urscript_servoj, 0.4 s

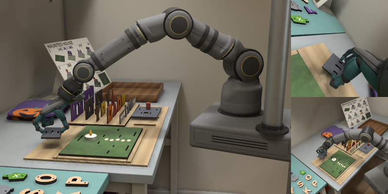R joints -39 52 -7 71 8 20 -2, 562 355 48, 1 0 -100, 85 53 1, 32, tips 13 8 94, 13 69 93, 5 37 56. Torso joints 520. Base. Camera -160 1185 415, 42 -88 -23, -90 -43 -1
servoj([-0.6736, 0.9116, -0.1162, 1.2353, 0.1390, 0.3471, -0.0411])
rq_move(155)
set_thumb([0.013, 0.008, 0.094])
set_index([0.013, 0.069, 0.093])
set_middle([0.005, 0.037, 0.056])
set_torso([0.520])
set_base([0.000, 0.000, 0.0000])

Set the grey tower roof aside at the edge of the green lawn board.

servoj([-0.6665, 0.6033, -0.1387, 1.6765, 0.1454, 0.2307, -0.0249])
rq_move(201)
set_thumb([0.014, 0.021, 0.092])
set_index([0.015, 0.057, 0.090])
